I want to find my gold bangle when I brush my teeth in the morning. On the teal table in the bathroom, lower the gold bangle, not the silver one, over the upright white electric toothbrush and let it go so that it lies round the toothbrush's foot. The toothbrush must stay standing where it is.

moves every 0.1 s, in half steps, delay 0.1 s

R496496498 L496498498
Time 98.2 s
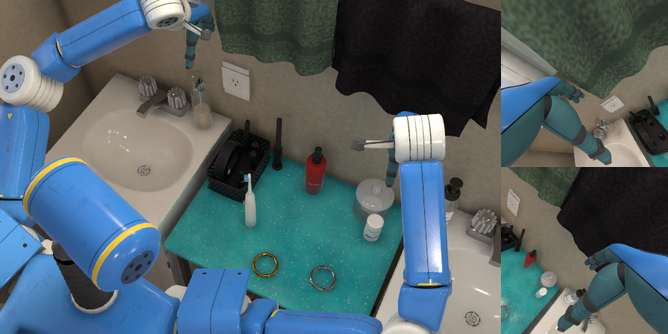C556 R568723406500600500532500595096t515488623i521606624m504606625e562725317 L472726482500600500468500405096t515512623i521394624m504394625e390715444

Rm500498500
Ri498500500m500481499
Ri496500500m500456485
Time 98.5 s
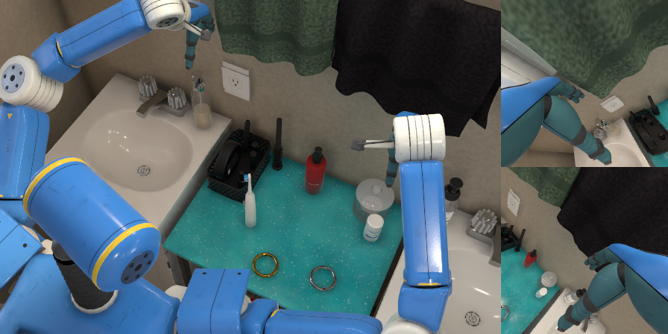C556 R568723406500600500532500595096t515488623i521606624m504605625e562725318 L472726481500600500468500405096t515512623i521394624m504394625e390715444

Ri495500500m501444462
Rm502458456
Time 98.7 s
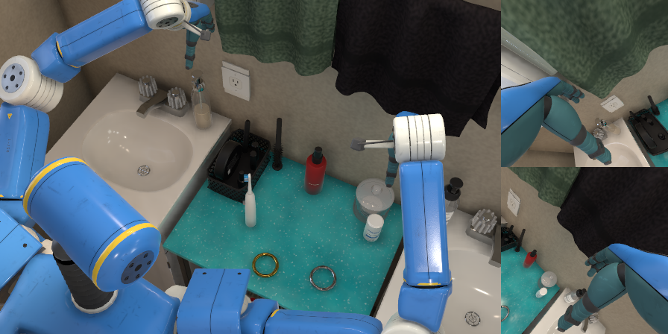C556 R568723406500600500532500595092t515488623i519606624m504585623e562725318 L472726481500600500468500405096t515512623i521394624m504394625e390715444

Ri498500500m502481468
Rm501496486
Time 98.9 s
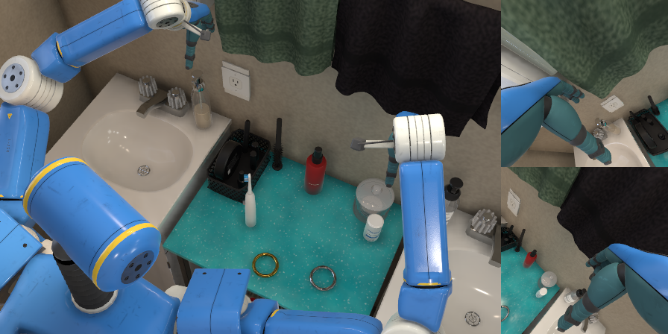C556 R568723406500600500532500595074t515488623i517605624m505548592e562725318 L472726481500600500468500405096t515512623i521394624m504394625e390715444

Rm501499493
Rm500500495
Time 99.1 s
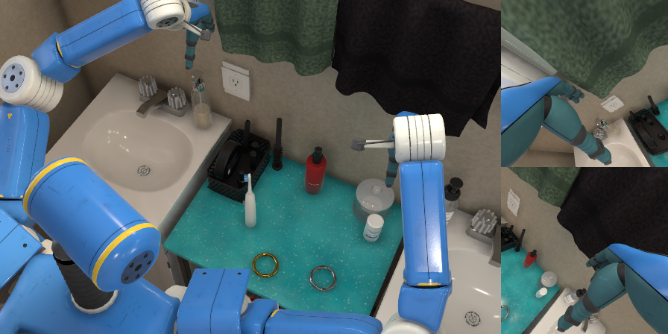C556 R568723406500600500532500595072t515488623i516605624m506544578e562725318 L472726481500600500468500405096t515512623i521394624m504394625e390715444

Lm500502500
Li498500500m500519499
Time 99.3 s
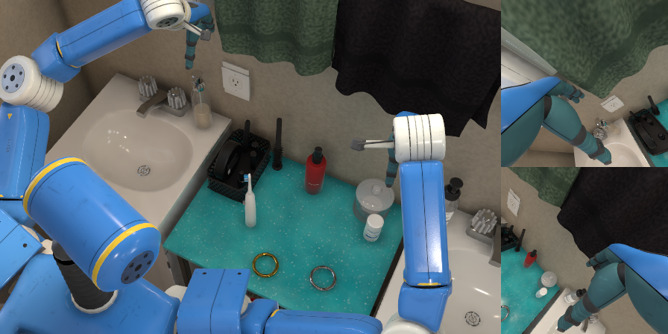C556 R568723406500600500532500595072t515488623i516605624m506544575e562725318 L472726481500600500468500405096t515512623i521394624m504394625e390715444

Li496500500m500544485
Li495500500m501555462
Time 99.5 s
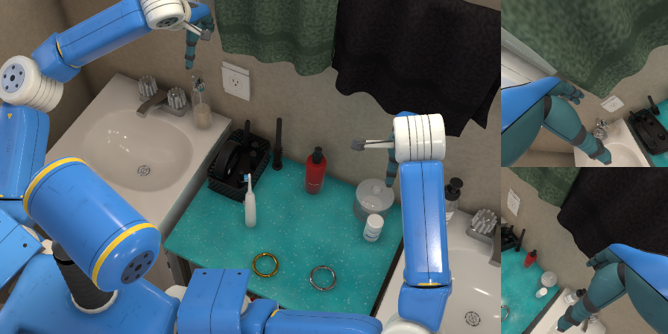C556 R568723406500600500532500595072t515488623i516605624m506544574e562725318 L472726481500600500468500405096t515512623i520394624m504405625e390715444

Lm502542456
Li498500500m502519468
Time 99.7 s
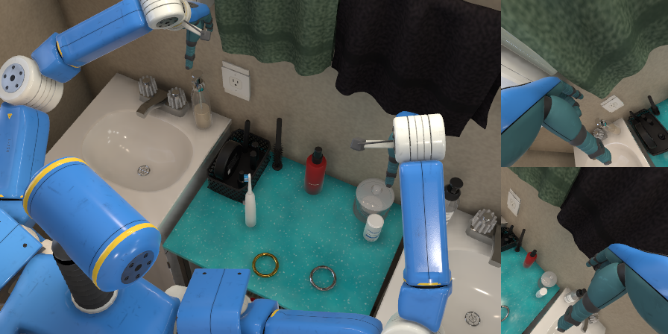C556 R568723406500600500532500595072t515488623i516605624m506544574e562725318 L472726481500600500468500405076t515512623i517395624m505446600e390715444

Lm501505486
Lm500502493
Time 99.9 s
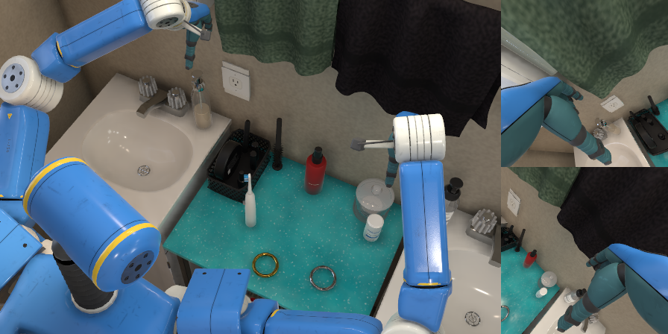C556 R568723406500600500532500595072t515488623i516605624m506544574e562725318 L472726481500600500468500405071t515512623i516396624m506456582e390715444

Rt500501500i500499500 Lt500499500i499501500m500500495
R490510499500494500500t500512501i499489501 L497508488498500498500t500495501i500504501
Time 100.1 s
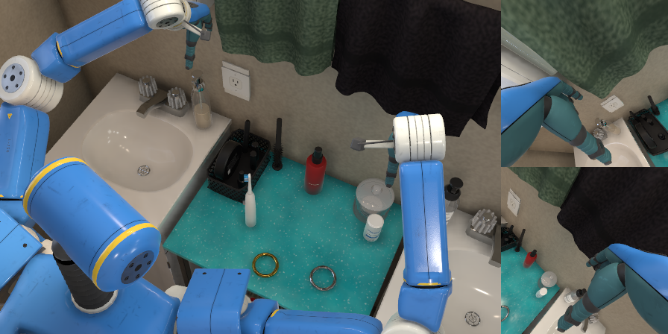C556 R568723406500600500532500595072t515488623i516605624m506544574e562725318 L472726481500600500468500405071t515512623i516395624m506457577e390715444

R478528502500484500500t500512501i499489501 L499524470499500494500t500494501i500504501
R464552502500474500500t500513499i500485495 L501546450495502487500t500492502i500508502
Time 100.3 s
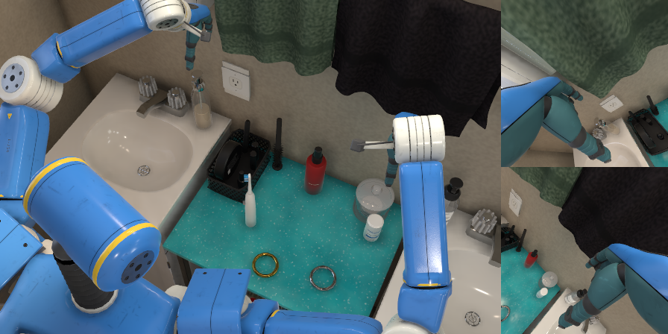C556 R568724406500600500530500595062t515494624i515598625m506544574e562724317 L472727480500600499468499405067t515509624i515398625m506456574e390715444

R451568503500464500500t500511494i500486489 L501564432494502483500t500483503i500518503m500500498
R445578502502458500500t500513486i501486483 L502574420492502481500t500492502i500509502m500500499
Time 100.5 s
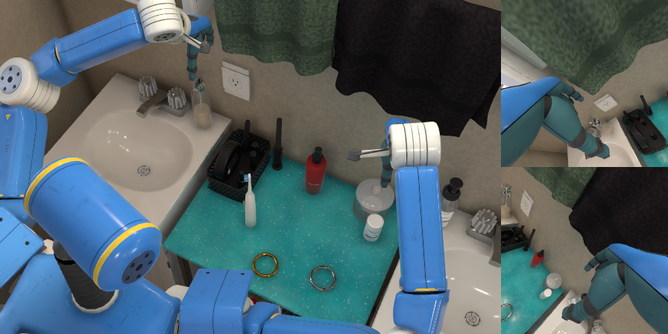C556 R564730407500600499521501598049t515502624i515589623m506544574e559721312 L473732475505600498467500406060t515505625i515402626m506456574e387718445

R445582504502456500500t501512484i501489487 L502578418492502481500t500485501i500514501m500500497
R447586507502456500500t501511488i501490493 L507580416492502481500t501480500i501519500m500500497
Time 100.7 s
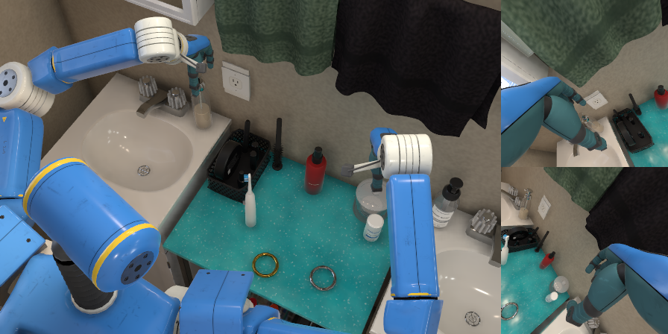C556 R561736407500600499510501599039t515509619i515581614m506544574e555717306 L474737469509599497467500406048t515497626i515411627m506456573e383723447

R449584507500456500500t501512494i501490499 L508580418492502483500i501518500m500500497e477548512
R447586507500456500500t501510498i501495500 L509580416492502483500t500515498i500484498m500500503e479546510
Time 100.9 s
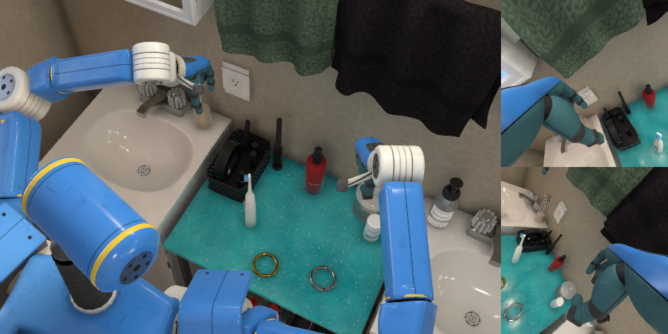C556 R554746408500600500492500600026t516517608i516573608m506544574e553715304 L475747460517598494466500406029t516484627i516423628m506456571e380728448

R447584505500456500500t501509499i501495500 L507580416492502483500i499476498m500501503
R445584504500456500500t500499499 L505580416492502481500t499521498m500500504
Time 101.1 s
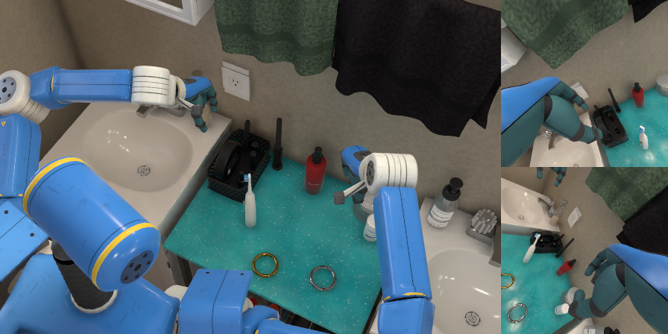C556 R550755408500600500478500598018t517524607i517569608m506544574e553716304 L476755452523597491466500406038t516489626i516416628m506456572e378732449

R445584504500456500500t500503498i501491497m500500498 L505580416492502481500
R445586506500456500500t500500501i500498500m500500501 L505580416492504481500
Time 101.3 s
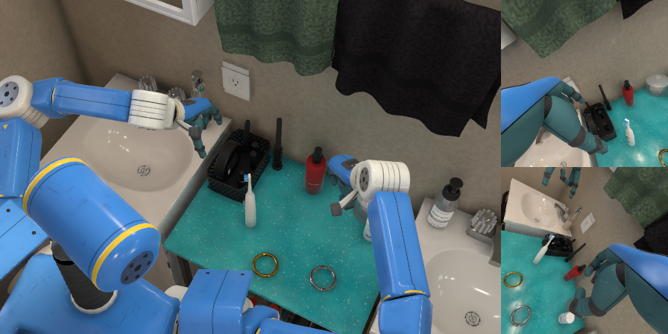C556 R545763409500600500464500593015t517525606i518567608m506544574e554717305 L477763444528595489465500406057t515502625i515403626m506457574e377737450

R445586506500458500500t500502501m500500501 L507580416492504481500
R445584506500458500500t500501500i500499500m500500501 L506582420492502483500
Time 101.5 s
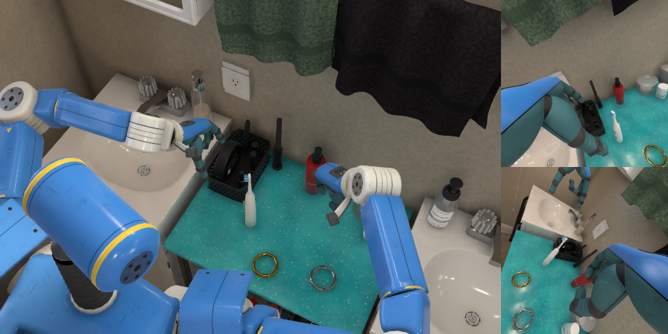C556 R540771409500600500451500587012t517527606i518564607m506544574e557719307 L478770436534593486464499407059t515503625i515403626m506456575e377743451

R447584505500458500500t500508497i501492497m500500497 L508584426492502483500
R449588505500456500500t501501500i500501500m500500499 L507590434492502483500e513574495
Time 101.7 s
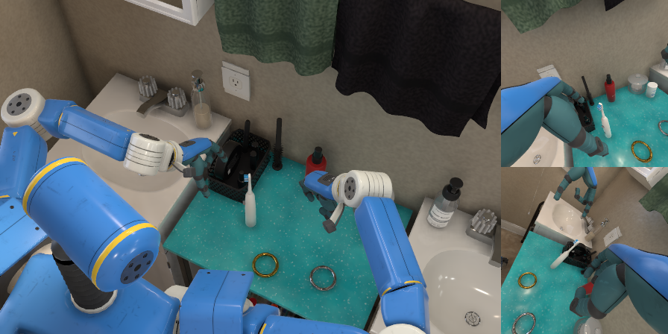C556 R535780410500600500439501580011t517527606i518564607m506544574e559723310 L479778428539591484463499407059t515503625i515403626m506456575e378749451

R453592503500458500500t500500501m500500501 L508592443494502483500e505582494
R455596503500458500500i499505502 L509594453494502483500e501584488
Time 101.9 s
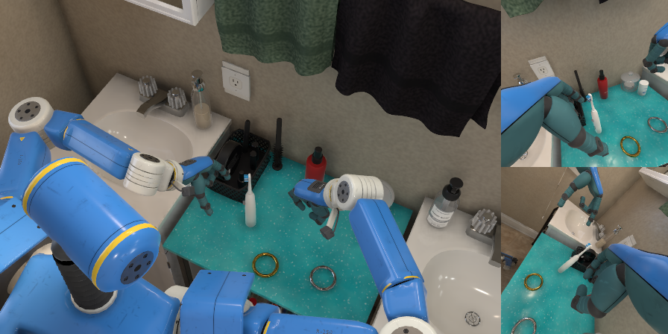C556 R530788410500600500429501570007t518530605i518562606m506543573e562727315 L481787422544588481463499407059t515503625i515403626m506456575e379757451

R459600504500460500500 L510596461494502483500e494590483
R466602502500462500500 L511598471493502485500e486590478
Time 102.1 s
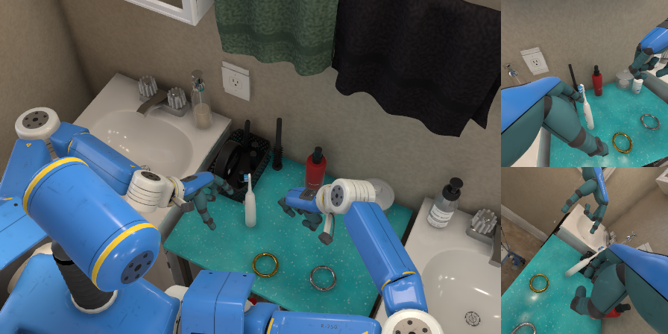C556 R527795411500600500422500562010t517529606i518565607m506543574e565733319 L482794419548586480462499407059t515503625i515403626m506456575e379764450

R472602501500464500500 L510598481495502485500e481586474
R476600502502466500500 L511596491495502487500e477578471
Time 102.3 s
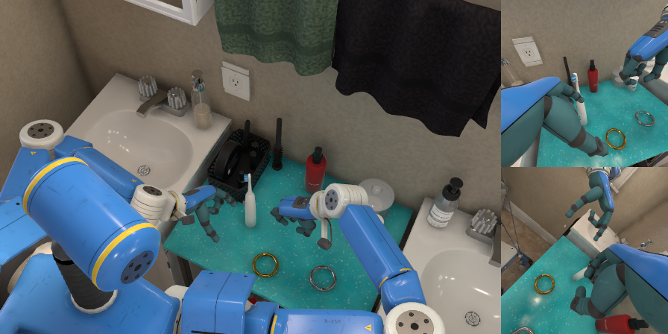C556 R523808411500600500413500549011t517529607i517566608m506543574e567740325 L484806415553582477461499408059t515503625i515403626m506456575e379773448

R478602500500468500500 L510596497495502487500e473572469
R482600500500470500500 L512594501495502487500e475566467
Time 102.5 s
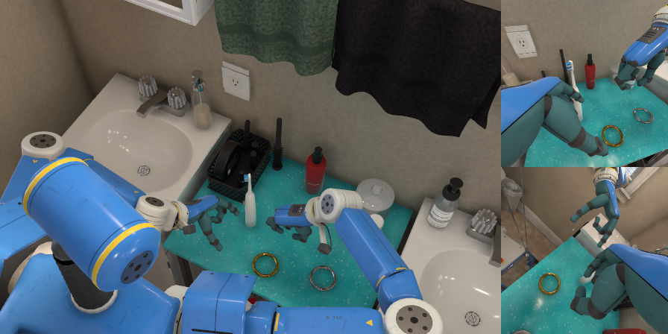C556 R522815411500600500409500541011t517529607i517566608m506543574e569747329 L485813415555580476461499408059t515503625i515403626m506456575e376781445

R486598501500470498500 L510592505497500488500e475562467
R486598501500470498500 L510592505497500490500e479560466
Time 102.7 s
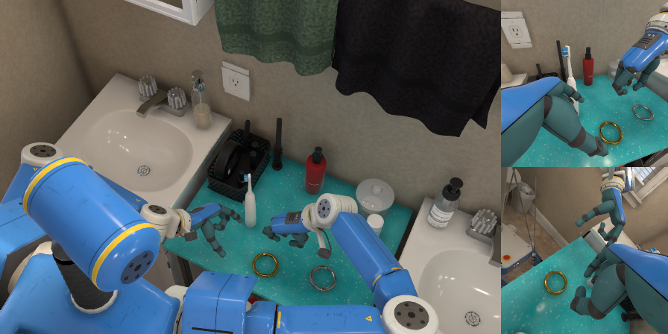C556 R520828412500600500404500529011t517529607i517566608m506543574e569754333 L487824415559577474460500408059t515503625i515403626m506456575e374787442

R486598501500472498500 L510592505495500489500e482556464
R486590501500474500500 L510584505495502489500
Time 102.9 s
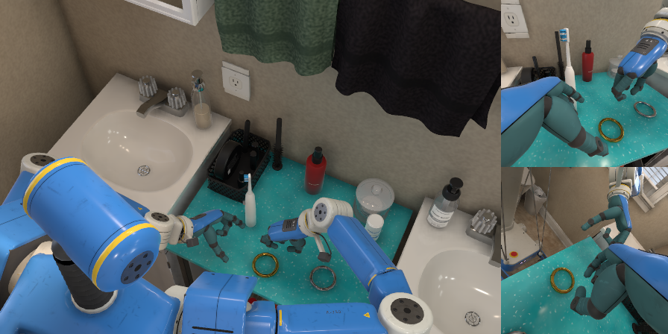C556 R519838412500600500402500520011t517529607i517566608m506543574e569761337 L488833415561574473460500408059t515503625i515403626m506456575e372793439

R488576499502478500500 L508570505497502492500
R492552497502484500500e492532523 L504546502
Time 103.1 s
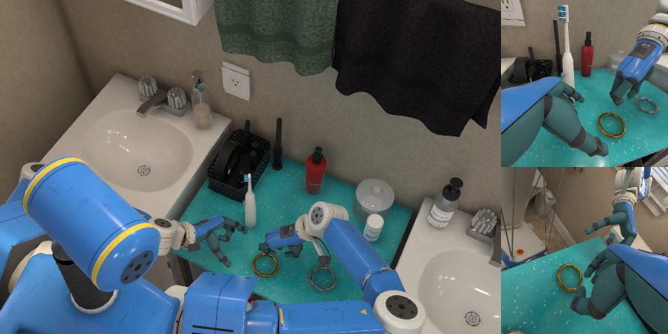C556 R518846412500600500401500511011t517529607i517566608m506543574e568767340 L489841416564572472460500409059t515503625i515403626m506456575e370798436

L500522500
R498502500
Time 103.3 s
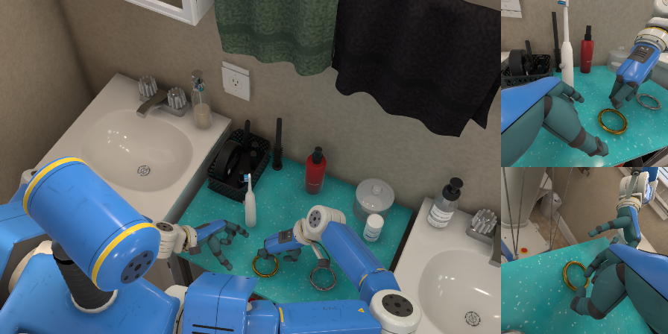C556 R517851412500600500400500507011t517529607i517566608m506543574e567771342 L490845416564571471459500409059t515503625i515403626m506456575e370801433

hold
hold
hold
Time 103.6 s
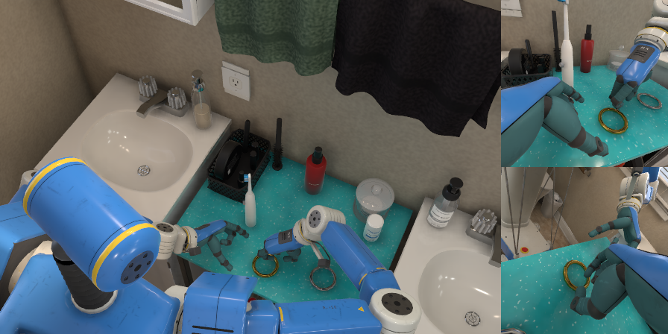C556 R517852412500600500400500506011t517529607i517566608m506543574e567771343 L490846416564571471459500409059t515503625i515403626m506456575e370802433

L498496500500500498500
R498494500 L498494500
R496492500 L498492500
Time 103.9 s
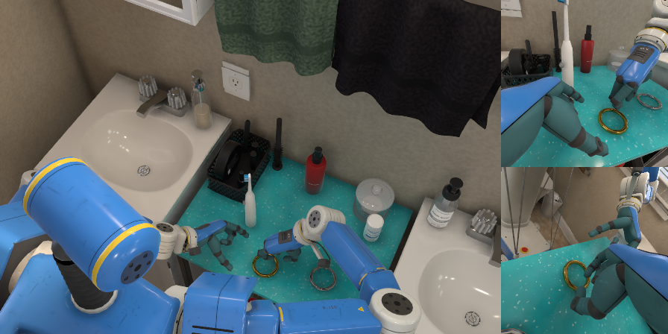C556 R517852412500600500400500506011t517529607i517566608m506543574e567771343 L490846416565571471459500409059t515503625i515403626m506456575e370802433

hold
hold
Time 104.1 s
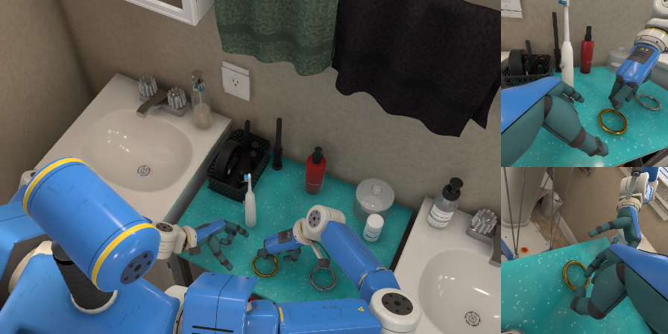C556 R517851412500600500400500506011t517529607i517566608m506543574e567771343 L490845416565571471459500409059t515503625i515403626m506456575e369802433

hold
R496516498
R494536497
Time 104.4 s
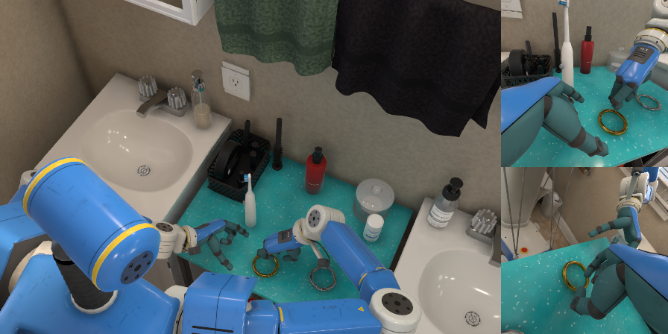C556 R517851412500600500400500506011t517529607i517566608m506543574e567771343 L490845416565571471459500409059t515503625i515403626m506456575e369802433

R492546495
R494540497500502498500
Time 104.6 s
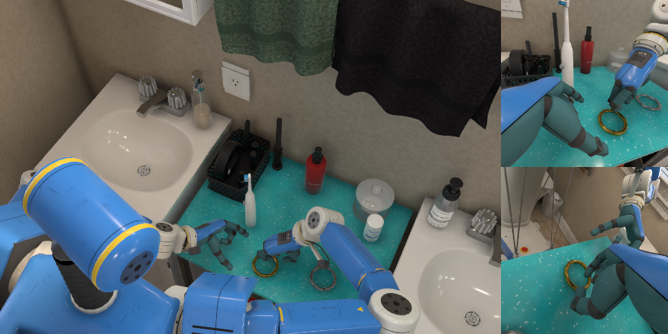C556 R517854412500600500400500506011t517529607i517566608m506543574e566773343 L490845416565571471459500409059t515503625i515403626m506456575e369802433

R496530498
R496522498
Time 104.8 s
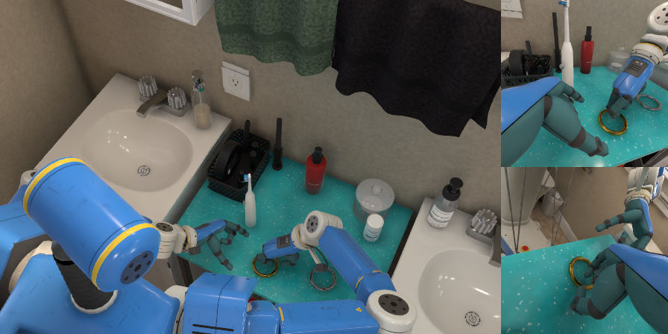C556 R516858412500600500400500507011t517529607i517566608m506543574e565775344 L490845416565571471459500409059t515503625i515403626m506456575e369802433

R498512500
hold
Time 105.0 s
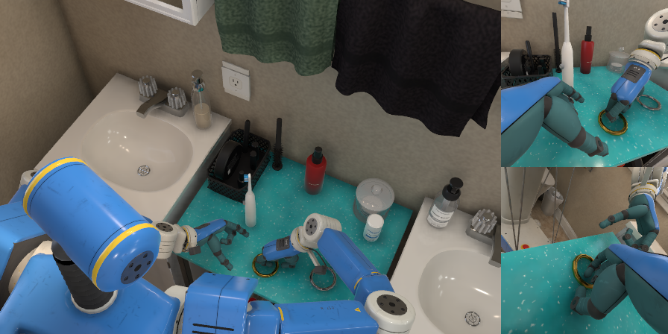C556 R516861411500600500400500507011t517529607i517566608m506543574e565777344 L490845416565571471459500409059t515503625i515403626m506456575e369802433

hold
Rt500505500i500496501
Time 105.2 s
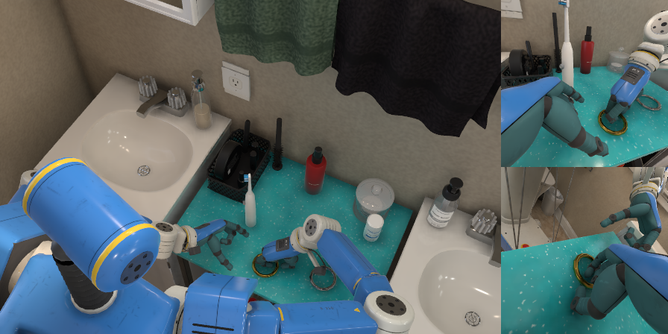C556 R516862411500600500400500507011t517529607i518565607m506543574e565777344 L490845416565571471459500409059t515503625i515403626m506456575e369802433

hold
Ri500495501
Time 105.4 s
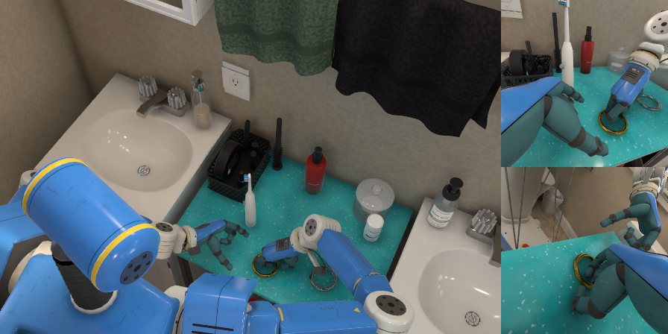C556 R516862411500600500400500507010t517529607i518565607m506543574e565777344 L490845416565571471459500409059t515503625i515403626m506456575e369802433

Ri500495500 L498498498
R500500498i500495500
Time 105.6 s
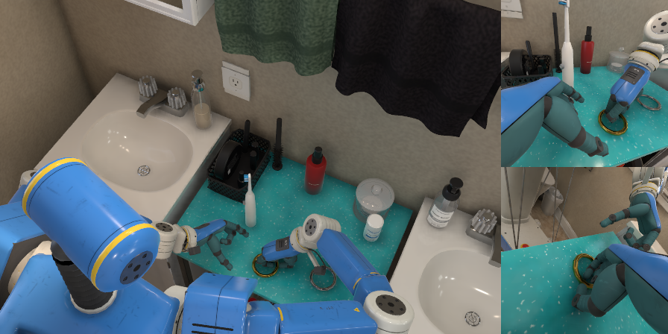C556 R516862412500600500400500507004t517533607i518561608m506543574e565777344 L490845416565571471459500409059t515503625i515403626m506456575e369802433

Rt500501500i500495500
Rt500502500i500495501
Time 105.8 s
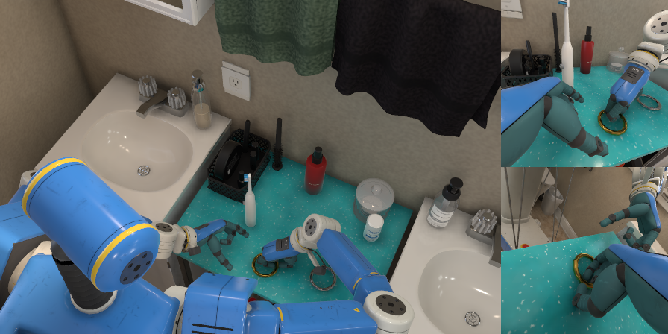C556 R516862412500600500400500507002t517534607i518558608m506543574e565777344 L490845416565571471459500409059t515503625i515403626m506456575e370802433

Rt500503500
Rt500500499i500499499
Rt501503497i501497497m500500498
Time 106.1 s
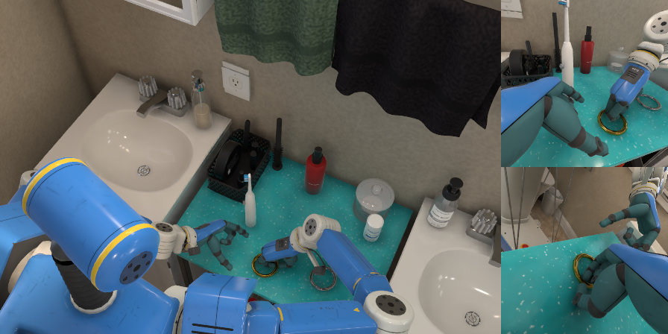C556 R516861412500600500400500507000t517535607i518556608m506543574e565777344 L490845416565571471459500409059t515503625i515403626m506456575e369802433

Rt501506496i501494496m500500497
Rm500500497
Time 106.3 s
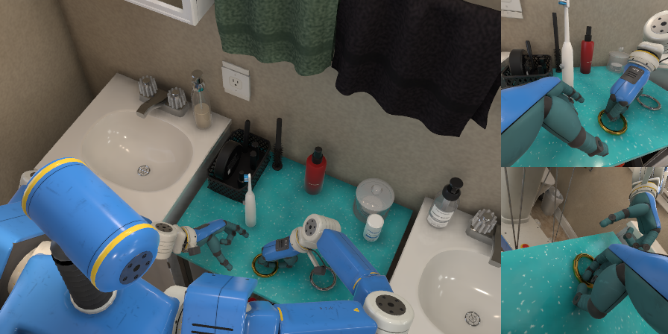C556 R516862412500600500400500507000t517534607i519556608m506543574e565777344 L490845416565571471459500409059t515503625i515403626m506456575e369802433

R498496498t501507497i501493497m500500497
R498484498m500500497 L504504496
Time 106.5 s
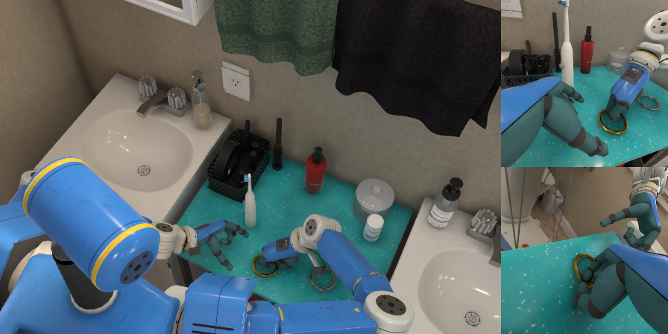C556 R516862411500600500400500507000t518536605i519556607m506544572e565777344 L490845416565571471459500409059t515503625i515403626m506456575e369802433

R498472498500498502500m500500497 L511510493
R495466493497498512500m500500497 L517518488
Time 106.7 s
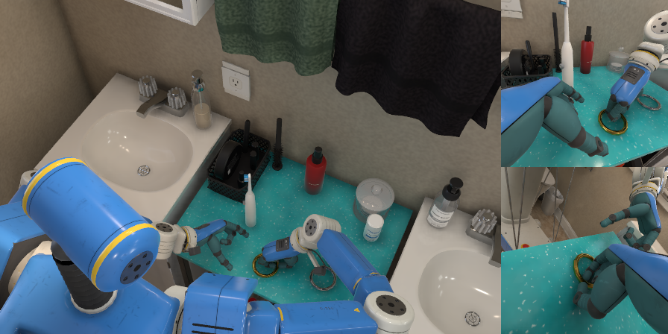C556 R516861411501600500400501507000t518536605i519555607m506544570e565777344 L490845416565571471459500409059t515503625i515403626m506456575e370802433

R493470487496498520500 L520520486500498500500e525514491
R492476481494500521500m500500497 L517520488e523512492
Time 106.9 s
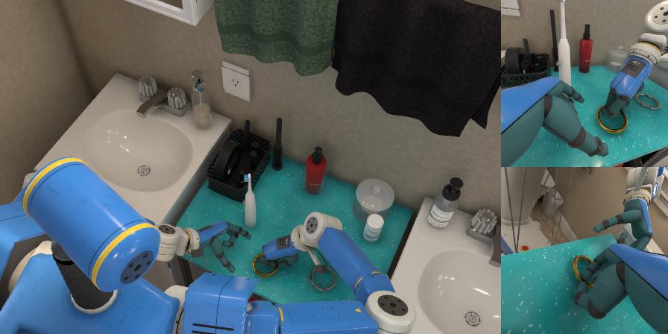C556 R516858411498600500400498506000t518536605i519555607m506544568e565776343 L492847415565571471459500409059t515503625i515403626m506456575e371804432

R491478485496500520500 L513514491e519508494
R493488489m500500497 Le508506497
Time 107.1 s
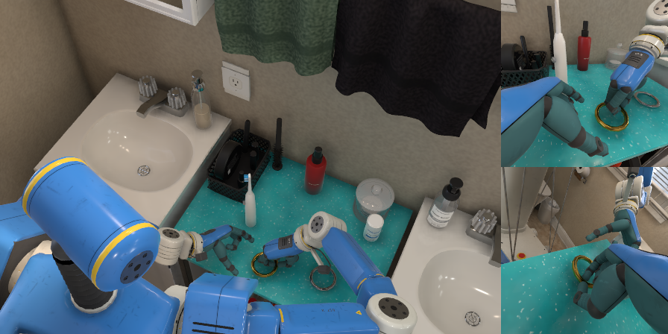C556 R515856409491600498401491506000t518536605i519555607m506544567e565776342 L494849414565571472460500408059t515503625i515403626m506456575e374805431

R496492496499500506500 L500500498
hold
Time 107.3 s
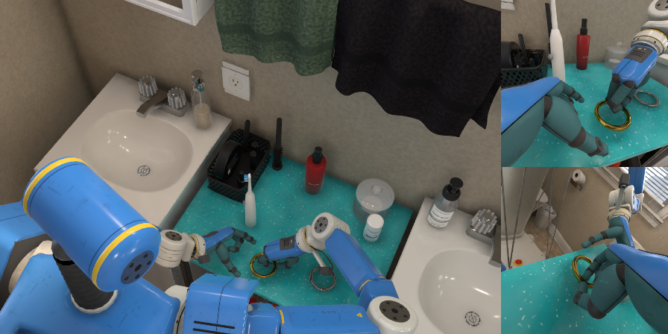C556 R514855408486599497401486507000t518536605i519555607m506544565e565776341 L495851413565571472460500408059t515503625i515403626m506456575e375806430

Ri502493496m500501498
hold
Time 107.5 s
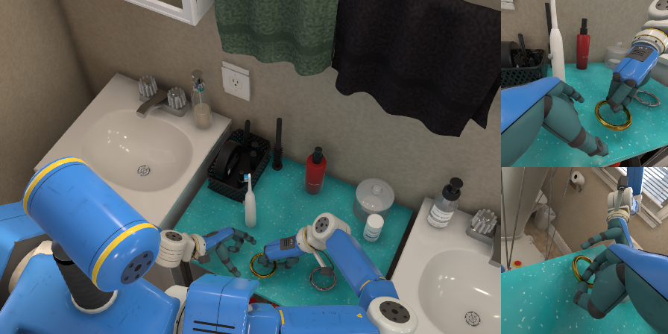C556 R514855408485599497401485507000t518536605i519555607m506544564e565776341 L495851413565571472460500408059t515503625i515403626m506456575e375806430

L507498495
L524500486500502502500
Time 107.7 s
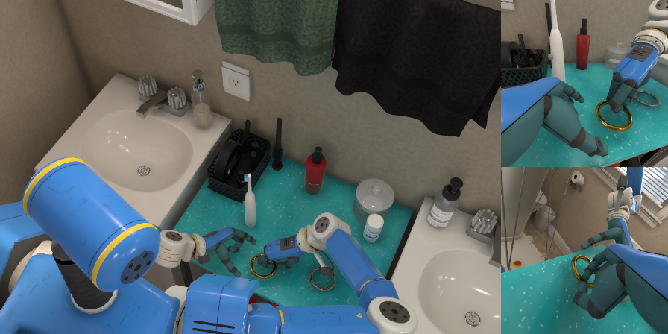C556 R514855408485599497401485507000t518536605i520555607m506545563e565776341 L495851413565571472460500408059t515503625i515403626m506456575e375806430

L536502480
L543500476
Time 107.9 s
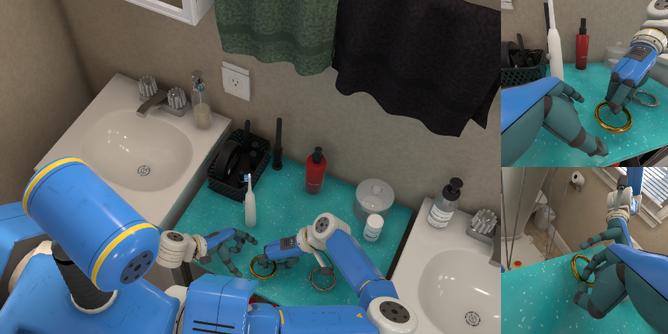C556 R514855408485599497401485507000t518536605i520555607m506545563e565776341 L496851413565571472460500408059t515503625i515403626m506456575e377806430

L538500480
L532498483
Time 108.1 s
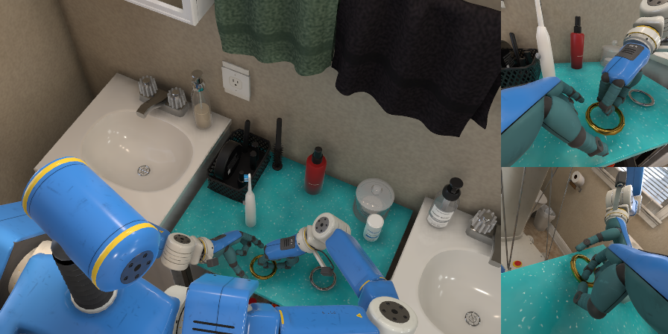C556 R514855408485599497401485507000t518536605i520555607m506545562e565776341 L501851411564571471459499409059t515503625i515403626m506456575e381808429

L521498488
Le516498500
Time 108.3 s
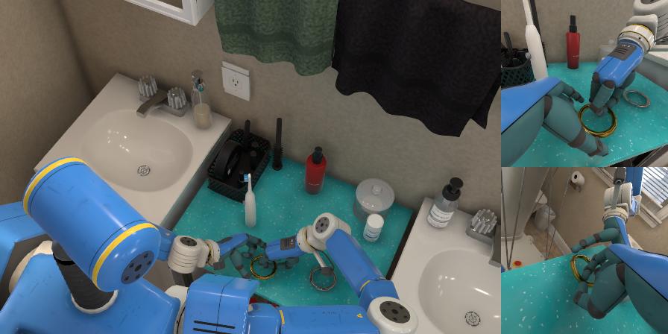C556 R514855408485599497401485507000t518536605i520555607m506545562e565776341 L504851409564571471459499409059t515503625i515403626m506456575e385809428

hold
hold
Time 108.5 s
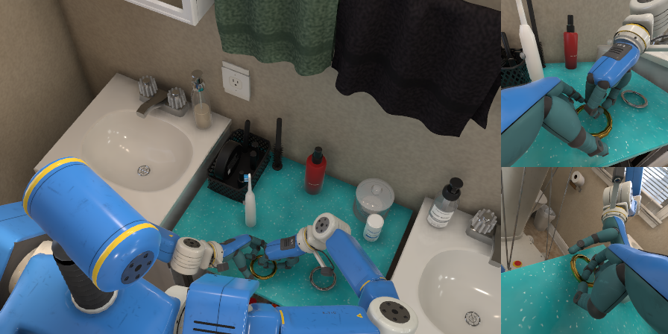C556 R514855408485599497401485507000t518536605i520555607m506545562e565776341 L506851408564571471459499409059t515503625i515403626m506456575e386809428

L498498498
hold
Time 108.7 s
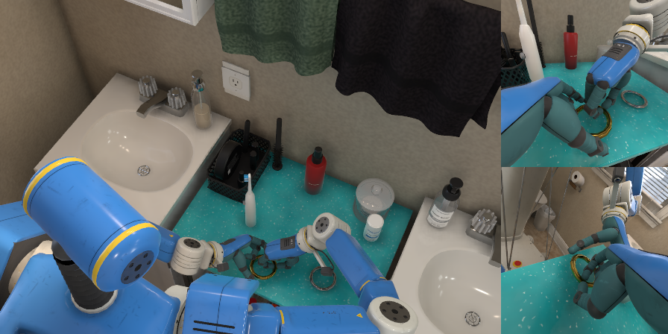C556 R514855408485599497401485507000t518536605i520555607m506545562e565776341 L506851408564571471459500409059t515503625i515403626m506456575e387808428

L498498496498500498500
L498500496496500496500
